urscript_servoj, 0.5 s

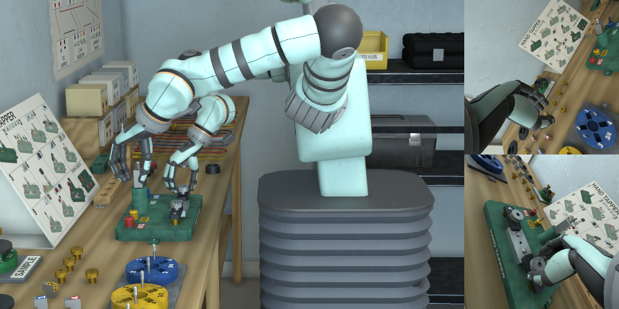R joints 90 33 -88 127 69 -93 122, 361 35 66, 0 -1 -100, 89 46 -1, 26, tips 14 20 105, 21 59 105, 5 59 106. L joints 38 129 -46 114 148 -39 -17, 397 451 217, 0 0 -100, -94 34 0, 19, tips 13 -23 105, 20 -55 105, 5 -55 105. Torso joints 254. Base. Camera 133 1800 617, 6 -96 -26, -100 -6 -1
servoj([1.5737, 0.5813, -1.5445, 2.2221, 1.2015, -1.6254, 2.1232]) # right
rq_move(171) # right
set_thumb([0.014, 0.020, 0.105]) # right
set_index([0.021, 0.059, 0.105]) # right
set_middle([0.005, 0.059, 0.106]) # right
servoj([0.6547, 2.2575, -0.8065, 1.9958, 2.5835, -0.6865, -0.3008]) # left
rq_move(194) # left
set_thumb([0.013, -0.023, 0.105]) # left
set_index([0.020, -0.055, 0.105]) # left
set_middle([0.005, -0.055, 0.105]) # left
set_torso([0.254])
set_base([0.000, 0.000, 0.0000])

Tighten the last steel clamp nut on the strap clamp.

servoj([1.6290, 0.7599, -1.6216, 2.0588, 1.4966, -0.6981, 0.4262]) # right
rq_move(148) # right
set_thumb([0.013, 0.015, 0.105]) # right
set_index([0.021, 0.063, 0.105]) # right
set_middle([0.005, 0.062, 0.106]) # right
servoj([0.6561, 2.2561, -0.8098, 1.9928, 2.5853, -0.6878, -0.3046]) # left
set_middle([0.005, -0.056, 0.105]) # left
set_base([0.000, 0.000, -0.0001])
